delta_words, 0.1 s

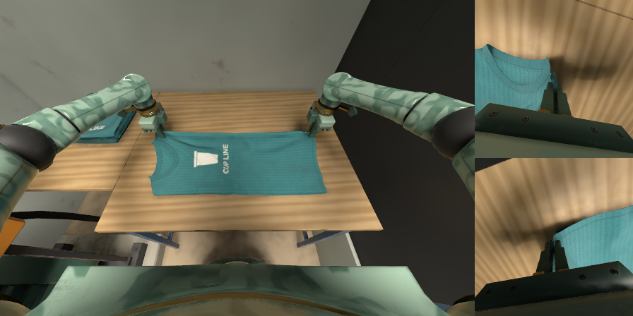R 306 477 460, 1 100 5, -1 5 -100, 6. L -309 480 456, -2 100 4, 0 -4 100, 4. Base. Head 0 55. Camera 565, 0 82 57, 100 0 0

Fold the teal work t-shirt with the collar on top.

R right 2 up 30 near 17 tipright 1 open 1 L left 2 up 30 near 14 tipleft 1 close 4 B500500500
